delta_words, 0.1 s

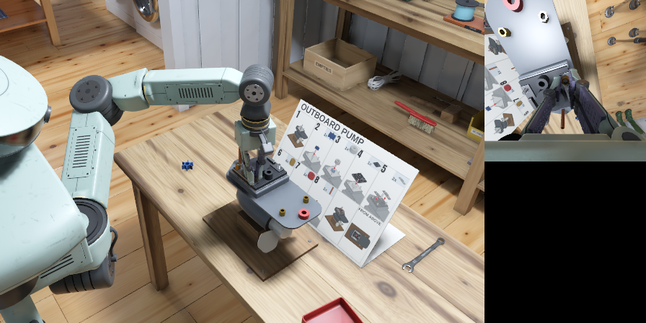R 32 747 874, 0 100 0, -94 0 -33, 12. Base. Camera 1008, 0 63 78, 100 0 0

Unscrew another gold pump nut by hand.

R right 0 ccw 29 close 4 B500500500
